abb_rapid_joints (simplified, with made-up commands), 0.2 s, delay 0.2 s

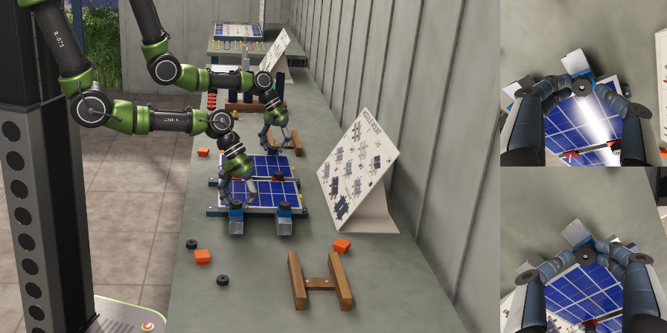R joints -34 11 73 -33 -58 -124, 523 12 102, 0 0 -100, -98 21 0, 35, tips 0 -26 145, 12 25 146, -12 25 146. L joints 35 10 75 33 -59 124, 511 462 104, 0 -1 -100, 98 -18 0, 35, tips 0 26 145, 12 -26 147, -12 -25 147. Torso joints 837. Base. Camera 952 -1322 845, -26 88 -41, 95 30 5
T_ROB_R: MoveAbsJ [-33.5,11.4,72.6,-32.7,-58.3,-123.6], v10, fine, tool0;
T_ROB_R: g_MoveTo 34.5;
T_ROB_R: Set_thumb [0.0,-26.5,145.4];
T_ROB_R: Set_index [11.5,25.0,146.0];
T_ROB_R: Set_middle [-11.5,25.4,146.3];
T_ROB_L: MoveAbsJ [35.3,10.2,74.7,32.9,-59.3,123.7], v10, fine, tool0;
T_ROB_L: g_MoveTo 34.7;
T_ROB_L: Set_thumb [0.0,26.3,145.4];
T_ROB_L: Set_index [11.5,-25.7,146.9];
T_ROB_L: Set_middle [-11.5,-25.2,146.7];
Set_torso [836.9];
Set_base [0.0,0.0,0.0];

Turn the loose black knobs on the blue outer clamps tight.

T_ROB_R: MoveAbsJ [-33.2,10.8,73.5,-31.4,-56.7,-126.3], v30, fine, tool0;
T_ROB_R: g_MoveTo 34.7;
T_ROB_R: Set_thumb [0.0,-26.9,145.3];
T_ROB_R: Set_index [11.5,25.4,146.0];
T_ROB_R: Set_middle [-11.5,25.0,146.3];
T_ROB_L: MoveAbsJ [35.0,9.5,75.6,31.5,-57.6,126.4], v30, fine, tool0;
T_ROB_L: g_MoveTo 34.9;
T_ROB_L: Set_thumb [0.0,25.8,145.7];
T_ROB_L: Set_index [11.5,-25.3,146.8];
T_ROB_L: Set_middle [-11.5,-24.9,146.8];
Set_base [0.0,0.1,0.0];
